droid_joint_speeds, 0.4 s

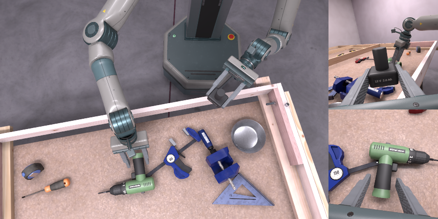R joints 68 38 -61 67 -116 70 12, 840 -343 51, 43 12 -90, 21 -98 -3, 64. L joints 16 10 -32 127 -164 48 6, 609 -48 167, 76 -64 -9, -64 -77 0, 62. Torso joints 627. Camera 909 -225 1050, -28 -2 -96, -3 100 -1

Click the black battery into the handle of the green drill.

[-0.02, -0.11, -0.02, -0.20, -0.04, -0.11, -0.07, 0.50, 0.00, 0.00, 0.00, 0.00, 0.00, 0.00, 0.00, 0.59, 0.000]
